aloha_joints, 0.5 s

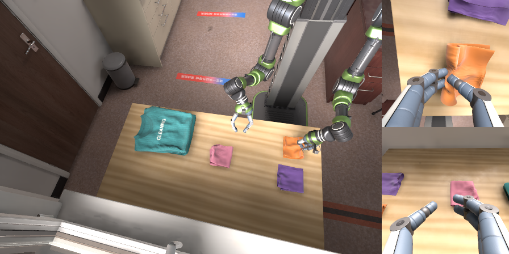R joints 32 2 123 57 -102 61, 544 -341 943, 74 -1 -67, 4 -100 7, 30, tips 0 -24 145, 12 23 146, -12 23 146. L joints -14 15 95 43 -94 113, 538 18 822, 2 -8 -100, -1 -100 8, 0, tips 0 11 145, 12 -4 147, -12 -4 147. Torso joints 568. Base. Camera 1071 -378 2022, -41 -19 -89, -20 97 -11
[-0.246, 0.258, 1.665, 0.750, -1.644, 1.971, 0.00, 0.000, 0.011, 0.145, 0.012, -0.004, 0.147, -0.012, -0.004, 0.147, 0.560, 0.031, 2.140, 0.999, -1.786, 1.056, 0.24, 0.000, -0.024, 0.145, 0.012, 0.023, 0.146, -0.012, 0.023, 0.146, 0.568, 0.000, 0.000, 0.000]

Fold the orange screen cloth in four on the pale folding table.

[-0.308, 0.298, 1.756, 0.695, -1.697, 2.072, 0.00, 0.000, -0.008, 0.137, 0.012, 0.010, 0.139, -0.012, 0.010, 0.140, 0.560, 0.031, 2.140, 0.999, -1.786, 1.056, 0.24, 0.000, -0.024, 0.145, 0.012, 0.023, 0.146, -0.012, 0.023, 0.146, 0.568, 0.000, 0.000, 0.000]
